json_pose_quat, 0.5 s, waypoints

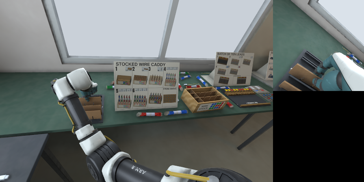R 654 -198 881, 0 0 -100, 87 -49 0, 0, tips 16 40 124, 24 51 125, 9 52 125, -10 40 61, -21 37 55. Base. Head -40 32. Camera 132 -60 1338, 57 -55 -61, -64 -76 9
{"arm": {"position": [0.654, -0.198, 0.881], "rotation": [0.002, 0.863, 0.505, 0.002], "gripper": 0.000, "thumb": [0.016, 0.040, 0.124], "index": [0.024, 0.051, 0.125], "middle": [0.009, 0.052, 0.125], "ring": [-0.010, 0.040, 0.061], "little": [-0.021, 0.037, 0.055]}, "base": [0.000, 0.000, 0.000], "head": [-0.700, 0.551]}

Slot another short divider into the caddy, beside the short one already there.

{"arm": {"position": [0.660, -0.234, 1.016], "rotation": [-0.002, 0.913, 0.408, -0.020], "thumb": [0.019, 0.070, 0.108], "index": [0.019, 0.034, 0.117], "middle": [0.004, 0.038, 0.116]}, "head": [-0.698, 0.551]}
